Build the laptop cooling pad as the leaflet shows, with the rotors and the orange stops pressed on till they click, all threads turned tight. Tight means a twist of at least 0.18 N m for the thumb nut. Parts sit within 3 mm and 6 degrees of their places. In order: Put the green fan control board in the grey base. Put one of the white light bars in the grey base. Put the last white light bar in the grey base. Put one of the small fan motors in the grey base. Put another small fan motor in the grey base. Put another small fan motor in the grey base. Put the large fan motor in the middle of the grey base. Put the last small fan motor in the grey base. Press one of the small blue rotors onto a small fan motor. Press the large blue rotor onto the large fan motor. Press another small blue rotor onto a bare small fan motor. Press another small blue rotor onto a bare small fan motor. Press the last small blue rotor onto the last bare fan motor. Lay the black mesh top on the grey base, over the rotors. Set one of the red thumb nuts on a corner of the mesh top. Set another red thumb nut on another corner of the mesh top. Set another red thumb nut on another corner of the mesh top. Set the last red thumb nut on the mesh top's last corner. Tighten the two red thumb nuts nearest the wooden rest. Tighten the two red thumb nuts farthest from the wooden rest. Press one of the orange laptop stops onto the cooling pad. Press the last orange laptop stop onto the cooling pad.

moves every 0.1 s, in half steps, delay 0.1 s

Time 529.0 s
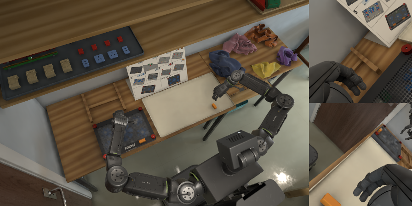C562 R617813431501600500412500453026t512520604i520558605m505558605r492534556l482532550e685759390 L462807385500600500525500403038t513486604i520436605m505435605r492466556l482467550e468748289

hold
hold
hold
R495516498t500499500i500501500m500501500
R495532498500498500500
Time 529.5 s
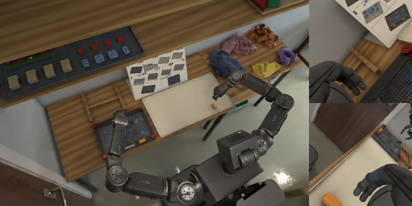C562 R617814431500600500412500453026t512520604i520558605m505558605r492534556l482532550e685759390 L463807386500600500525500403038t513486604i520436605m505435605r492466556l482467550e468748289

R495546498
R497546499
R499534498
hold
R499504498
